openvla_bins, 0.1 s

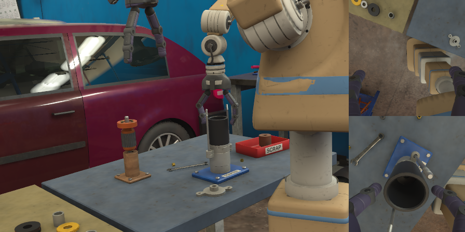R 139 13 1370, 7 98 19, 91 2 -41, 78, tips 0 -48 146, 0 47 147. L -60 -133 919, 7 98 19, 43 -21 88, 126, tips 0 75 146, 0 -74 147. Base. Camera 470, -7 -98 -19

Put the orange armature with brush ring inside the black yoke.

128 126 127 128 128 128 156 128 128 128 128 128 128 128 128 128 128 128 128 255 128 128 128 128 128 128 128 128 128
